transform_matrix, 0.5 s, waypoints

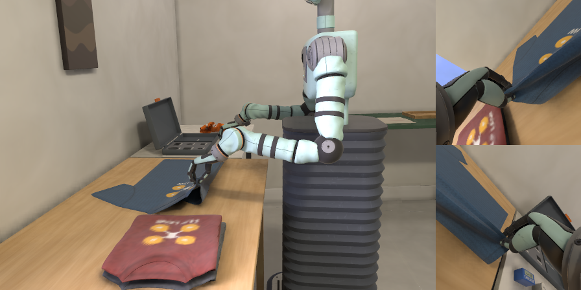R 442 -315 109, 22 0 -98, 98 0 22, 2, tips 14 34 103, 18 48 105, 3 48 105. L 443 307 108, 22 0 -98, -98 0 -22, 0, tips 13 -37 102, 18 -50 104, 3 -50 104. Base. Camera 169 1519 517, 16 -96 -22, -99 -16 -3
right matrix: 0.004 0.975 0.222 0.442 1.000 -0.004 0.000 -0.315 0.001 0.222 -0.975 0.109; gripper: 0.002; thumb: 0.014 0.034 0.103; index: 0.018 0.048 0.105; middle: 0.003 0.048 0.105
left matrix: 0.002 -0.975 0.221 0.443 -1.000 -0.002 0.000 0.307 0.001 -0.221 -0.975 0.108; gripper: 0.000; thumb: 0.013 -0.037 0.102; index: 0.018 -0.050 0.104; middle: 0.003 -0.050 0.104
base: 0.000 0.000 0.000

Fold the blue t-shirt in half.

right matrix: 0.004 0.961 0.276 0.400 1.000 -0.003 -0.003 -0.316 -0.002 0.276 -0.961 0.068; gripper: 0.000; thumb: 0.017 0.064 0.086; index: 0.016 0.026 0.094; middle: 0.004 0.037 0.099
left matrix: 0.001 -0.959 0.285 0.401 -1.000 -0.001 0.001 0.307 0.000 -0.285 -0.959 0.068; thumb: 0.017 -0.063 0.086; index: 0.016 -0.029 0.094; middle: 0.004 -0.041 0.100
base: 0.000 0.000 0.001
